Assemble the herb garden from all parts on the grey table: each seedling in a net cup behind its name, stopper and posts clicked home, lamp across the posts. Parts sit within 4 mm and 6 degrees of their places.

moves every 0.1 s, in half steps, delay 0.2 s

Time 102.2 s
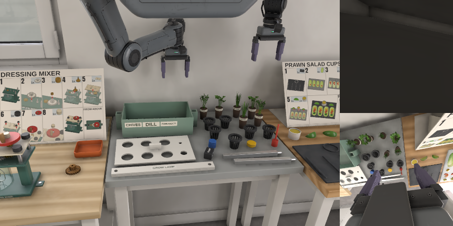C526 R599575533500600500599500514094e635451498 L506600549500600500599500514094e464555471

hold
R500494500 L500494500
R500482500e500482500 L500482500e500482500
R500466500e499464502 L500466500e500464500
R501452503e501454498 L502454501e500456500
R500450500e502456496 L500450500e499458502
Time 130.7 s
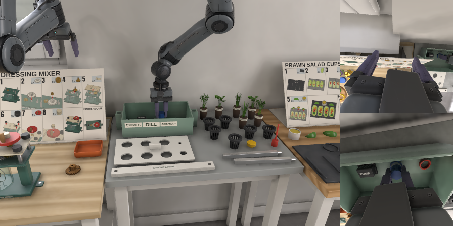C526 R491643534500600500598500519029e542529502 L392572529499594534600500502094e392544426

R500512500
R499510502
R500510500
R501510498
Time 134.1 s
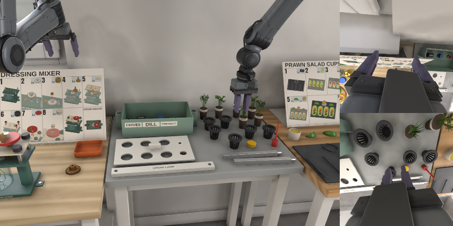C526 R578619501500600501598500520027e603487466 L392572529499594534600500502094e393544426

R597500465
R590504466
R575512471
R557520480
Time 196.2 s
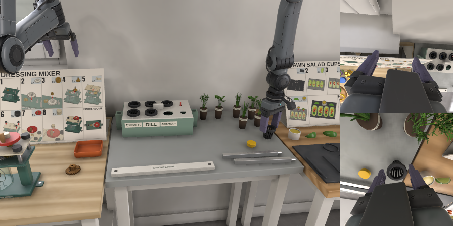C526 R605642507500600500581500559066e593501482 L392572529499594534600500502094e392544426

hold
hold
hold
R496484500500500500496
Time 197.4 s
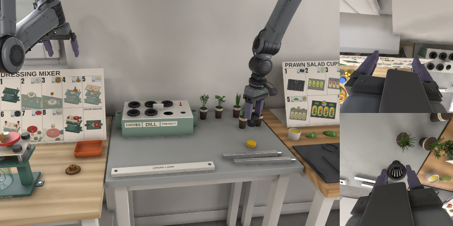C526 R581627509501600500581499559052e599490479 L392572529499594534600500502094e392544426

R398480511
R398480506
R397480508
R398480511
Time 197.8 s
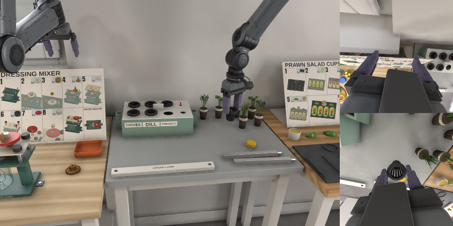C526 R559622511500600500581500559052e596492485 L392572529499594534600500502094e392544426

R399480509e467520542
R399478509e463520547
R398480511e457526546
R397482508e451530546
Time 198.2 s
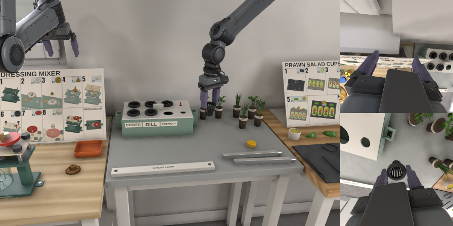C526 R536617514500600500581500559052e589497493 L392572529499594534600500502094e392543426

R397482508e443532547
R399486509e438530549
R404492509e434530544
R419504509e439528533
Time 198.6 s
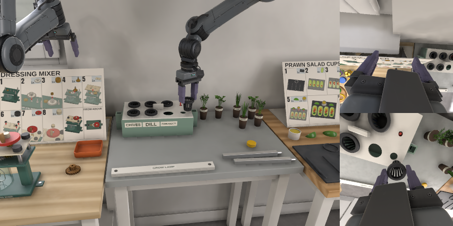C526 R514614515500600500581500559052e577504504 L392572529499594534600500502094e392544426

R438514505e448526522
R462518500e466518513
R482518501
R495512502
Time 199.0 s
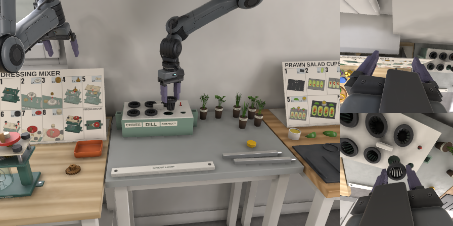C526 R500616517500600500581500559052e565509509 L392572529499594534600500502094e392543426

hold
hold
R501512498501500503500
R501526498
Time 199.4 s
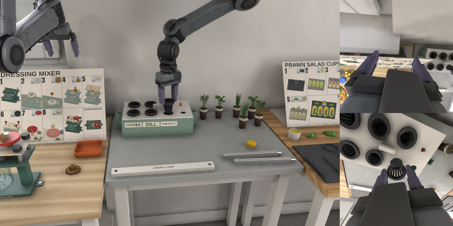C526 R499617517500600500581500559052e564510510 L392572529499594534600500502094e392543426

R502532496
R500532500
R500530500
R500526500
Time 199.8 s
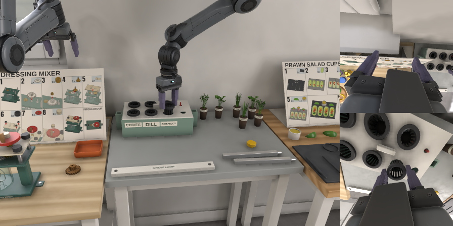C526 R499624517499600500581500559052e563513508 L392572529499594534600500502094e392543426

R500520500
R500514500500500500514
R500510500
hold
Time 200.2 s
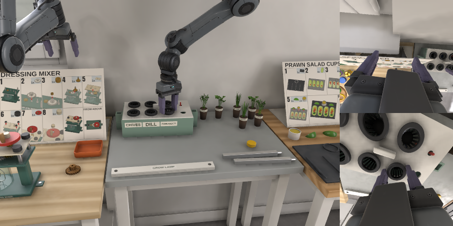C526 R499628517499600500581500558052e561515507 L392572529499594534600500502094e392543426

hold
hold
hold
hold
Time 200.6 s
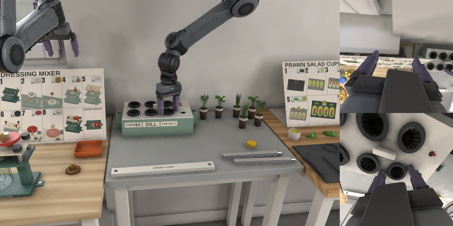C526 R499629517499600500581501559066e561515507 L392572529499594534600500502094e392543426

hold
R506484501
R516468503
R542458508502502501500e544466500
R566456510502504501500
R587462511502508501500
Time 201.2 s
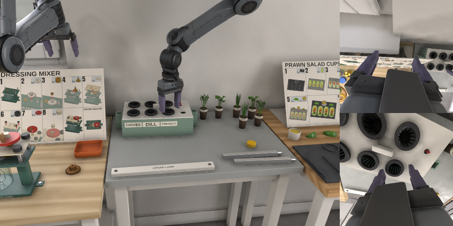C526 R503623517499600501581500558066e566511507 L392572529499594534600500502094e392544426

R596472511502512501500
R600480513504514502500
R599484514504514502483e564454457
R601488515504514502500e555454457
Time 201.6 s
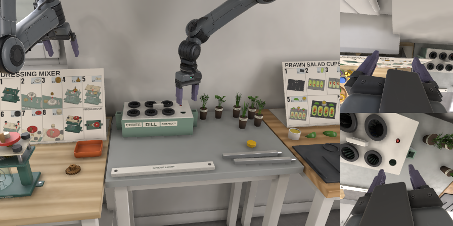C526 R524616520498600503586500551066e583501499 L392572529499594534600500502094e392544426

R601488515504516502500e549458454
R602488513504516502500e546460453
R602488513504514502500e540462455
R603490514504514502500e533466458
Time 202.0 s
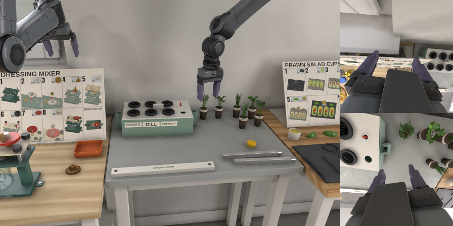C526 R546613523498600506591500541053e594492489 L392572529499594534600500502094e393544426

R602492513504514502500e526470461
R599496514504512502500e521474468
R593502514504510500500e514480478
R578510512503508499500e506494487
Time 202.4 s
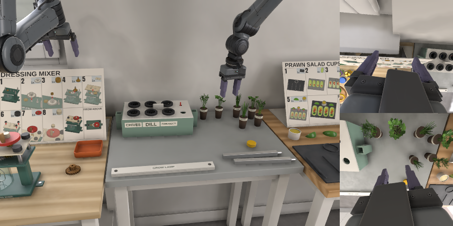C526 R569612526497600509595500531049e600485481 L392572529499594534600500502094e393544426

R560518508e500504496
R536522503
R516520503
R504512502
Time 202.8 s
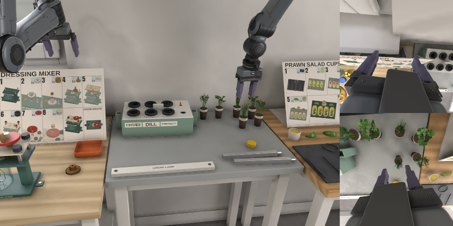C526 R582615528498599510596500528049e600485479 L392572529499594534600500502094e393543426

hold
hold
R501518498
R500538496501500503500
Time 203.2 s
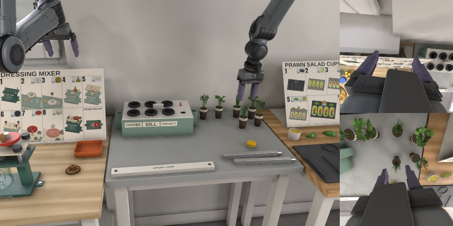C526 R583617528498599510596499528049e600486480 L392572529499594534600500502094e393543426

R497560497501502503500
R501574498500502500497
R498574499
R500562500
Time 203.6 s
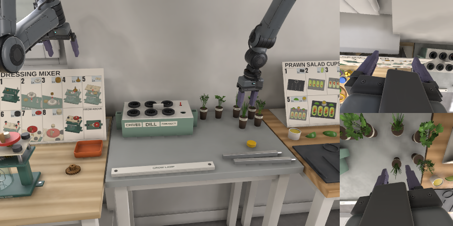C526 R583629527497599510596501527049e595494484 L392572529499594534600500502094e392543426

R502544501
R500526500500500500497
R501512498
hold
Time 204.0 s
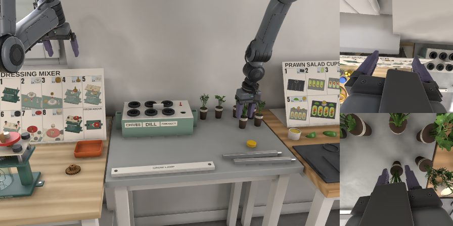C526 R583639527496599510596501527043e590503486 L392572529499594534600500502094e392543426

hold
R499500502500500500497
hold
R500500500500500500497
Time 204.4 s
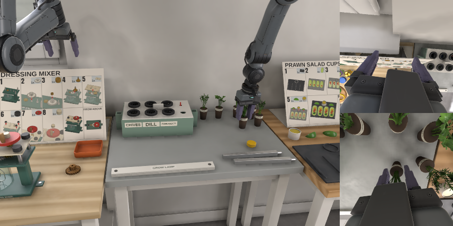C526 R583640527496599510596501528040e589503486 L392572529499594534600500502094e393543426

hold
R502500501500500500497
Re499496506
R500500500500500500497
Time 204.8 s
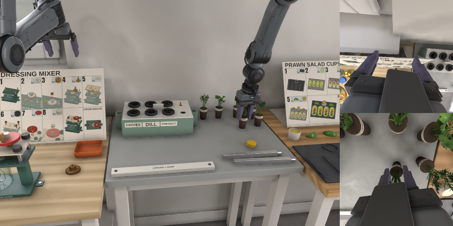C526 R583640527496599510596501528034e589503486 L392572529499594534600500502094e393543426

hold
hold
hold
R500500500500500500497
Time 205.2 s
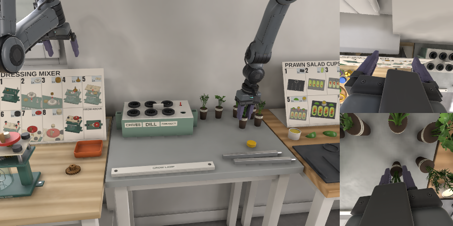C526 R583640527496599510596501527033e589503487 L392572529499594534600500502094e392544426

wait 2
R498482499
R496462500
R488438503
R472420503
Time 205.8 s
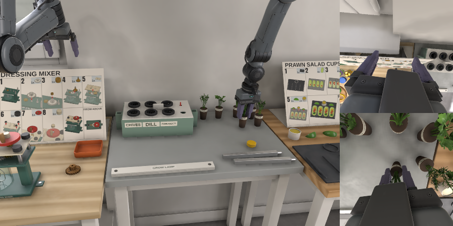C526 R583636527497599510596500527032e592499486 L392572529499594534600500502094e392544426

R451418502500498500500
R433428502
R414446505500498500500e506478507
R403460506500498500500e493494521
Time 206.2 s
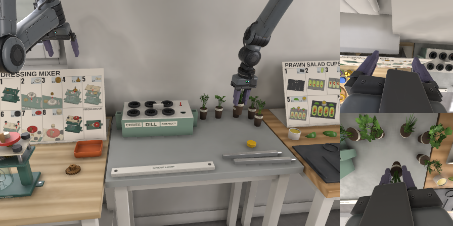C526 R573619528497599510596500528032e598489482 L392572529499594534600500502094e392544426

R395476505e482512529
R395486505500498500500e475522535
R394490506500496500500e470524541
R395490505
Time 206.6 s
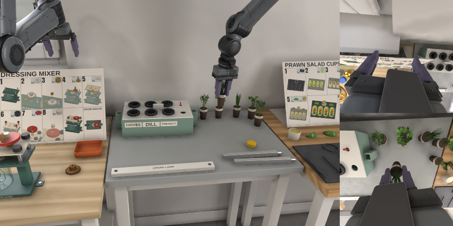C526 R550613529497599511596500530032e595490488 L392572529499594534600500502094e392544426

R395492505500498500500
R395494505500498500500
R395492505499498502500
R395492505500496500500e439530551
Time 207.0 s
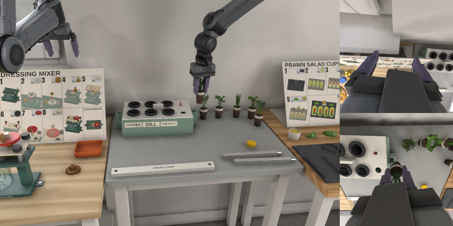C526 R527611530497599511595500531032e586497497 L392572529499594534600500502094e392544426

R395492505e431528554
R394492506500498500500e425528549
R396492505e421528543
R396492505500498500500e415528541
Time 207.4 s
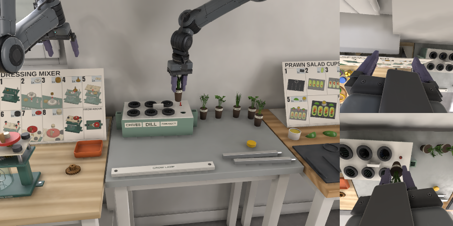C526 R504609531496599511594500533032e571504508 L392572529499594534600500502094e392544426

R395492505500496500500e411526536
R395494505e406524532
R397500504e405522525
R402506503500498500500e406520518
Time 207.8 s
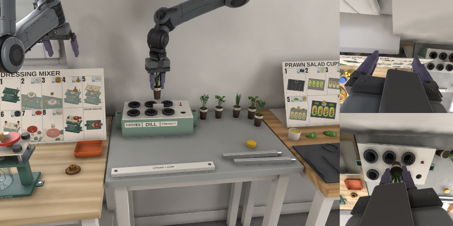C526 R481607533496599511594500535032e552510517 L392572529499594534600500502094e392544426

R417512504e418516511
R437518502
R464522501
R484520501
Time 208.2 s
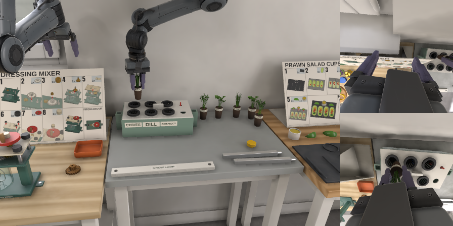C526 R462610534496599510593500536032e534514519 L392572529499594534600500502094e392544426

R496512500
hold
hold
hold
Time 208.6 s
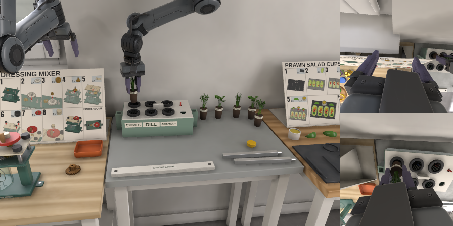C526 R460613534496599510593500536032e531515519 L392572529499594534600500502094e392544426

R502514501
R500530500498500499500
R500538500
R499538502
R500534500
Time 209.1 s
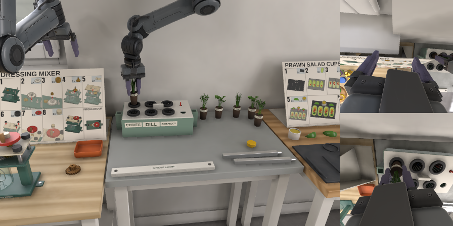C526 R460617533497599510593500536032e530517517 L392572529499594534600500502094e392544426

R501530498
R500524500
R500518500500500500514
R500510500
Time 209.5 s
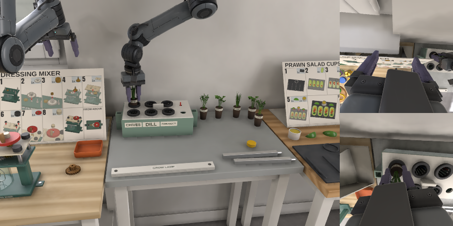C526 R460625534497599510593500536032e528519515 L392572529499594534600500502094e392544426

R500504500
hold
hold
hold
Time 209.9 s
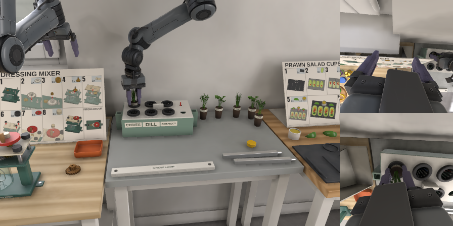C526 R460627534497599510593500536033e527520515 L392572529499594534600500502094e392544426

hold
hold
R500482500e507490508
R500462500e514482513
R502438501500498500500e520476518
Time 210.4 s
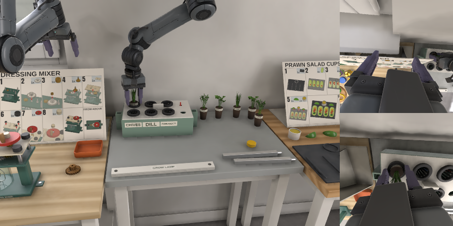C526 R460626534497599510593500536046e528519516 L392572529499594534600500502094e392544426

R504418502e526472521
R516408503498496499500e534466522
R534412507498494499500e544462520
R563434511496492498500
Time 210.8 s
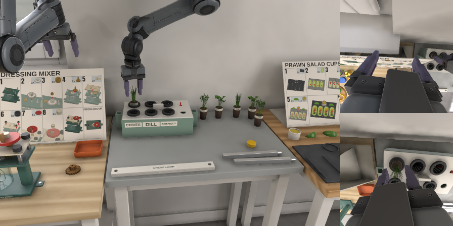C526 R461611534496599510593500537046e534513520 L392572529499594534600500502094e393544426

R587462516497492497500
R600488517497492497500
R602504518498492499500
R602510518498492499500e582476478
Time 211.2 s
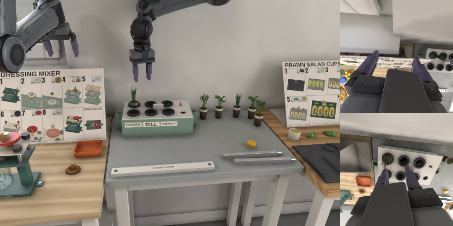C526 R476599536497600508590499543046e550506520 L392572529499594534600500502094e393543426

R603512516496492498503e574472477
R602510518496492498500
R602510518498492499500
R602512518498492499500
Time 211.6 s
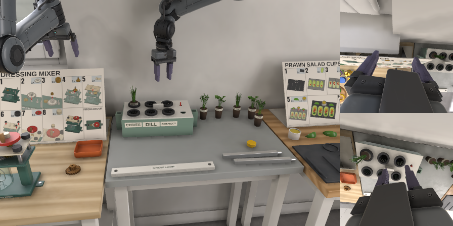C526 R498601540497600506588500548046e567501514 L392572529499594534600500502094e393543426

R602512518498492499500
R602510518498490499500
R603510516498490499500e542472475
R602510518498492499500
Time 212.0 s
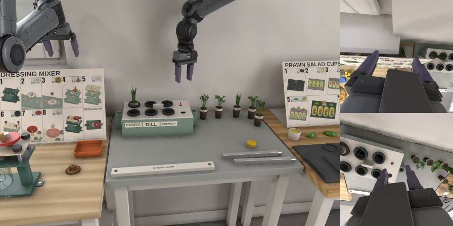C526 R521603544498600504584500554049e579496507 L392572529499594534600500502094e393543426

R601510520498492499500
R600512517499492497500
R600512517499492497500
R602510518498494499500
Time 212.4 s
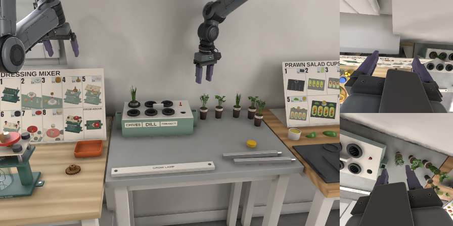C526 R543605548498600502580500560049e586492501 L392572529499594534600500502094e392544426

R602510518498494499500
R597514518498494499500e504490500
R592520516498494499500e498498505
R573528514
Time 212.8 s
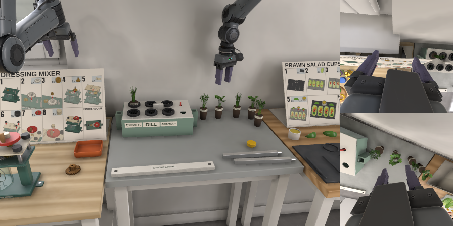C526 R566608551499600501577500564049e588490499 L392572529499594534600500502094e392544426

R551534508
R526532505501500498500
R512524503
R504512502
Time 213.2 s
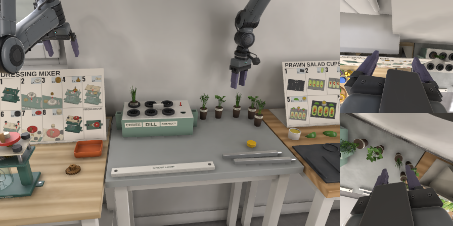C526 R580614554499600500576501565049e586493501 L392572529499594534600500502094e392544426

R503504499
hold
hold
R498518499
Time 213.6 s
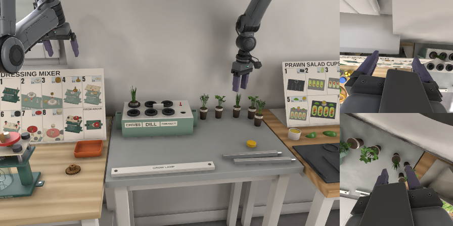C526 R581617554500600500576500565049e585494501 L392572529499594534600500502094e392544426

R498538499
R496560498
R498572499500498500497
R500574500
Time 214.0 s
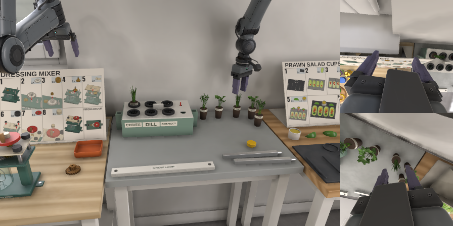C526 R581622554499600500576500565049e580500503 L392572529499594534600500502094e392544426

R499564502501500498500
R500546500501500498497
R500528500
R502512501
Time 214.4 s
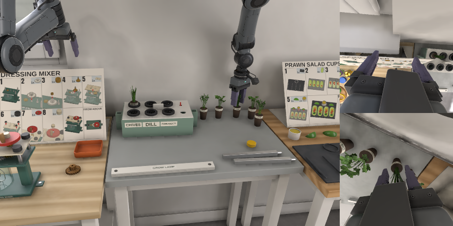C526 R581637554499600500575500566044e566512506 L392572529499594534600500502094e392544426

hold
R502500501
R502500501500500500497
hold
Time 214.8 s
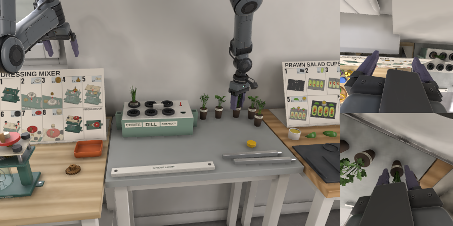C526 R581640554500600500575500566044e564514507 L392572529499594534600500502094e392544426

R498502499500500500497
hold
R500500500500500500497
hold
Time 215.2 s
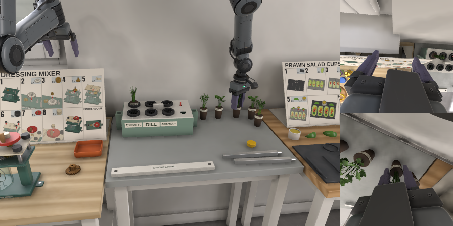C526 R581640554500600500575500566038e563514507 L392572529499594534600500502094e392544426

R500500500500500500497
hold
hold
R500500500500500500497
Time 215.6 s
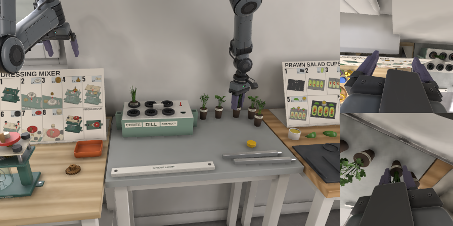C526 R581640554500600500575500566033e563514507 L392572529499594534600500502094e392544426

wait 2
R500482500
R500460500
R504430502500502500500
R496410498e580422484
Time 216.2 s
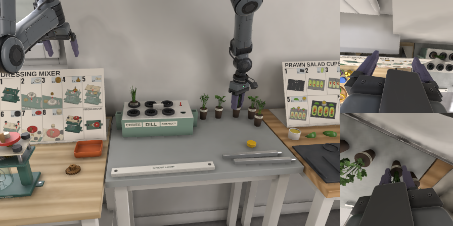C526 R580637554500600500575500566032e570510505 L392572529499594534600500502094e392544426

R486400496
R474400490
R453410483
R434424476
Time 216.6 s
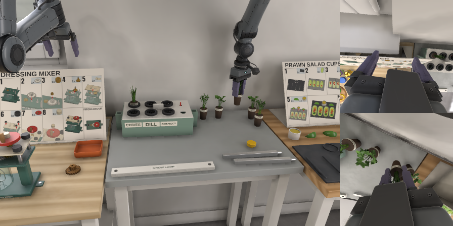C526 R579618553500600501576499566032e586493500 L392572529499594534600500502094e393543426

R417446471
R406466466
R399484465e492502512
R398498464e482510520
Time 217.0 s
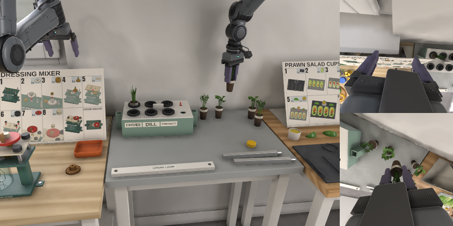C526 R563603548500600501576499566032e591487496 L392572529499594534600500502094e393543426

R397502466e476518524
R398504462
R398506462
R398506464
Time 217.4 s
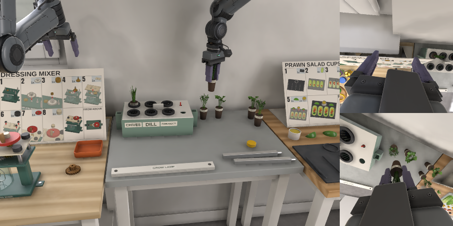C526 R541602540500600500576500566032e587491501 L392572529499594534600500502094e392544426

R399504465
R399504465e447530535
R398506464e439530538
R398504464
